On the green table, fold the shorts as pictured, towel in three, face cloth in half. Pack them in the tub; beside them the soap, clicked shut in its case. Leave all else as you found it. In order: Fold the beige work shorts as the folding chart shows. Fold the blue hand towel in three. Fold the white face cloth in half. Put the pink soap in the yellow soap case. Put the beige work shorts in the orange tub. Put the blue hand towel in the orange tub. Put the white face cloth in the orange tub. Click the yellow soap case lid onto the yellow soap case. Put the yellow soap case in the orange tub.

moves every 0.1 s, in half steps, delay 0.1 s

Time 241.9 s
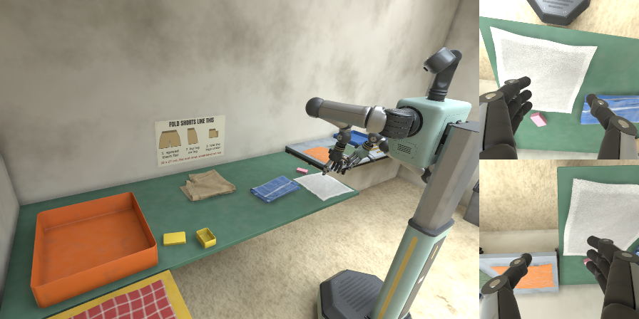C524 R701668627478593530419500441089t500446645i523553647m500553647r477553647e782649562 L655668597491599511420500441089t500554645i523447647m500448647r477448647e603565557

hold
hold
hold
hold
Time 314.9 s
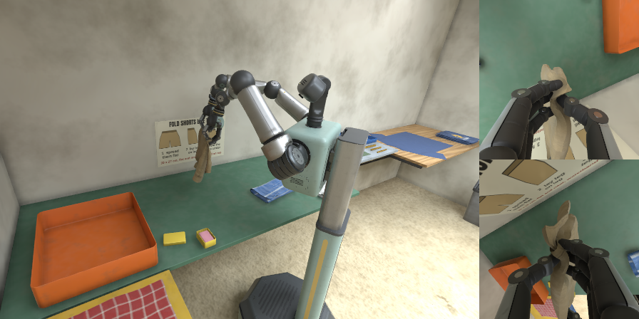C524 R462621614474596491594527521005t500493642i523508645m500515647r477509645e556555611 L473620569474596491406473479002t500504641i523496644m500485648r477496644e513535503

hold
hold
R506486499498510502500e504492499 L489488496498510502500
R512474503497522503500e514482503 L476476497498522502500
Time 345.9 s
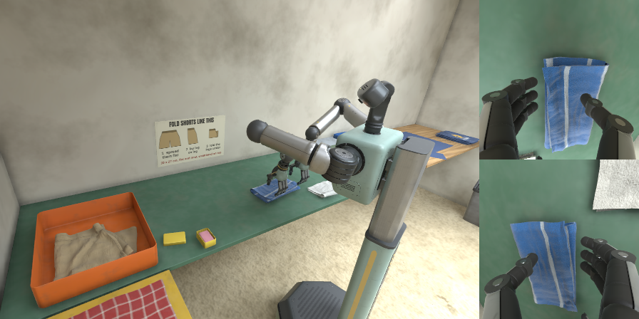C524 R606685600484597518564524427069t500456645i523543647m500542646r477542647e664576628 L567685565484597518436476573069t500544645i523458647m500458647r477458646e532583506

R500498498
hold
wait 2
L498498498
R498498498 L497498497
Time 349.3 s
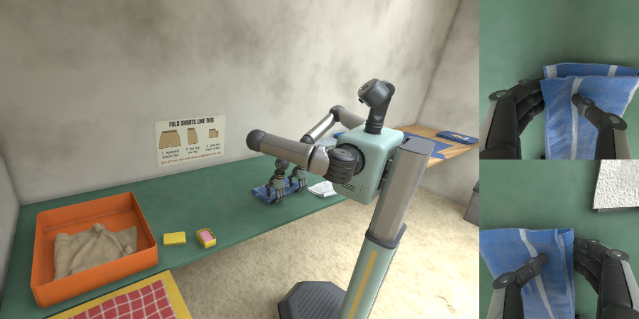C524 R606702598491599510565513425036t500475642i523529646m500529646r477529646e659587629 L567701565491599510435487575039t500527643i523470645m500470645r477470645e532594508

Rt500503501i500495500m500496500r500496500 L498500500t500490498
R500498500t500497502i500499501m500499501r500499501 L500498500t500497500m500504500r500504500
R500498502t500495503i500501501m500502501r500501501 L498500502t500502502i500500501m500501501r500500501
R497500503t500493503i500502501m500502501r500502501 Lt500507503i500497501m500499501r500497501
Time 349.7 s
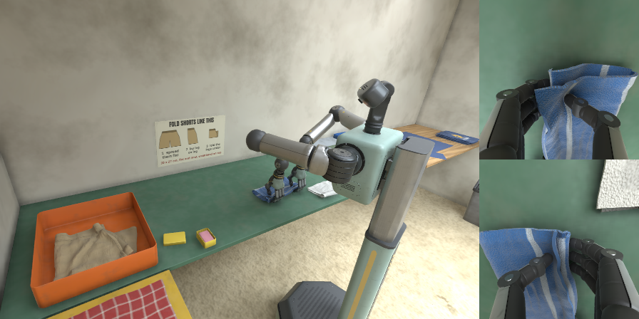C524 R606702599491599510565513425025t500481642i523523645m500523646r477524646e659587629 L566701566491599510435486575021t500517641i523479645m500478645r477479645e532594508

Rt500492503i500502501m500502501 L498500502t500510504i500495501m500496501r500495501
R498502502t500495502i500500501m500500501r500500501 L495500503t500508504i500498501m500498501r500498501
R495502503 L495502503t500508503
R495502503t500499501 L495502503t500503502i500500501
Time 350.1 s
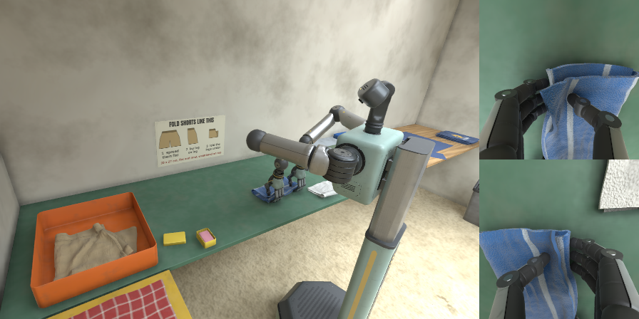C524 R605702599491599510565513425031t500476644i523525646m500525646r477525646e659587629 L565701566491599510435486575029t500523644i523475646m500476646r477476646e533594509

R497504503 L495504503i500499500m500499500r500499500
R497504503t500508498i500495499m500495499r500495499 L495504503t500492498i500504499m500504499r500504499
R495504505t500517494i500490497m500490497r500490497 L495504503t500483494i500509498m500509498r500509498
Rt500522491i500487496m500487496r500486496 L495504503t500478491i500513497m500513497r500513497
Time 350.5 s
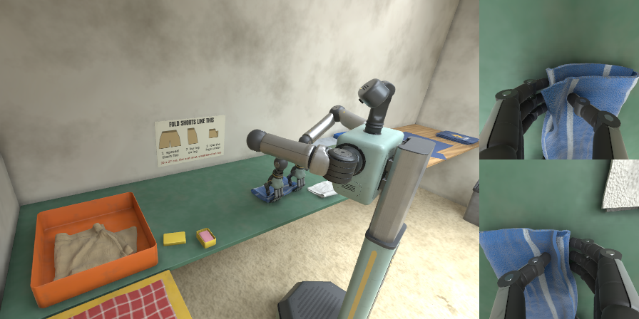C524 R605702600491599510565513425026t500479644i523523646m500523646r477523646e659587629 L565701567491599510435486575027t500521644i523477646m500477646r477477646e533594509

R498502502t500520492i500489497m500489497 L498502502t500480492i500511497m500512497r500511497
Ri500491498m500491498r500491498 Lt500485494i500509498m500510498r500509498
R500500500t500513495m500490497 L498500500t500488495i500508498m500509498r500508498
R500500502i500493498m500489497r500493498 Lm500509498
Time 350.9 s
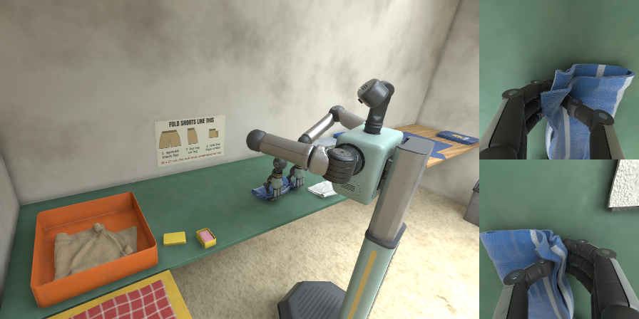C524 R604702601491599510565513425009t500490640i523514644m500517645r477514644e659587629 L564701568491599510435486575007t500508640i523486644m500484645r477485644e533595509

R497502503i500493498r500493498 L496502501t500488495i500507498m500510497r500508498
R497502503t500513494i500492498m500488497 L495502503
R497502503r500493498 L495502503m500511497r500508498
Rr500493498 Lt500487494i500507498
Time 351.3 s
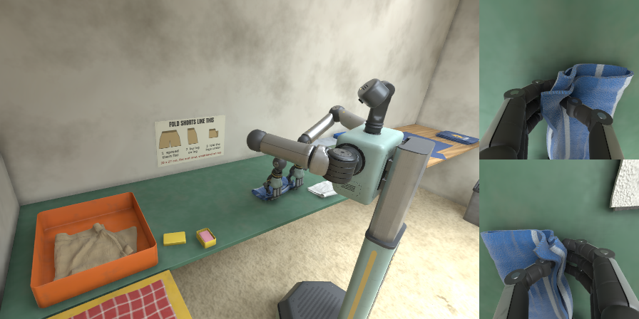C524 R603702602491599510565513425009t500491640i523513645m500517645r477513644e659587629 L564701569491599510435487575006t500508640i523488644m500484645r477486645e533595509

Rt500514494r500492498
Ri500492497m500488496 Lm500512496r500509497
Li500506498
Rm500487496 Lt500486494
Rt500514493
Ri500491497
Lt500486493i500507498m500513496r500509497
Rr500492498
L498502498r500510497
R500496500500502500500t500515493 L498496498
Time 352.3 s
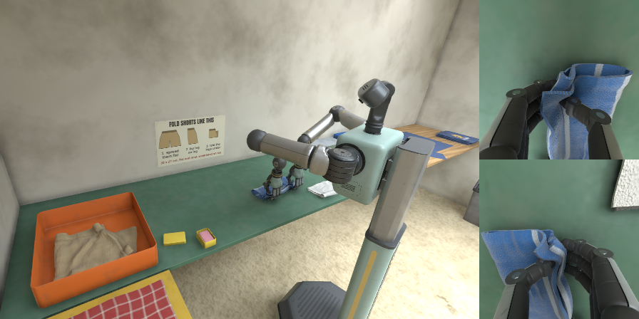C524 R603702602491599510565513425009t500491641i523513645m500517646r477513645e659587629 L563701569491599510435486575005t500507641i523490644m500484646r477487645e533595509

R500488502500504500500 L498490500500504500500
R500482500m500487496r500492497 L496482499t500485492i500507497m500514495
R502478498i500491497m500486496r500492497 L498476498e502480500
R502474498e502484498 L499474496
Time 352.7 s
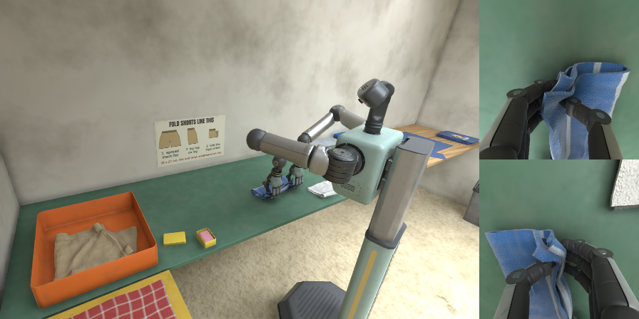C524 R603700602491599510564513424008t500491641i523512645m500516646r477512645e660586629 L563699569491599510437486576004t500507641i523491645m500485646r477489645e533593509

R500470500502502500500t500516492r500491497e500478498 L498472498r500508497
R498468498i500491497m500486495 L498470500
R498470498 L498470498r500507497
R498466500 L496464499
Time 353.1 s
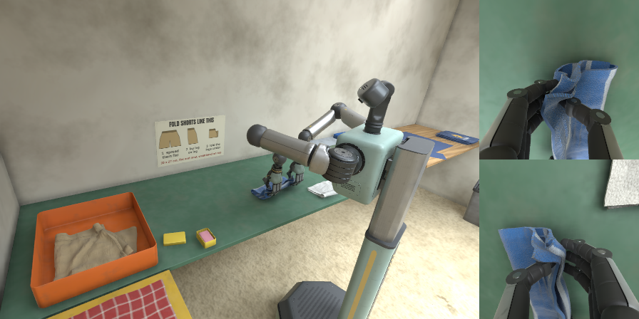C524 R603694602491599510563514424007t500491642i523511645m500516646r477511645e660582628 L563693569491599510437487576004t500507641i523491644m500485646r477491645e533588508

R498462500502502500500 L496462499
R498460500 L494460501502502502500
R496458499 L492458500
R496458499502502502500 L492458500502502500500
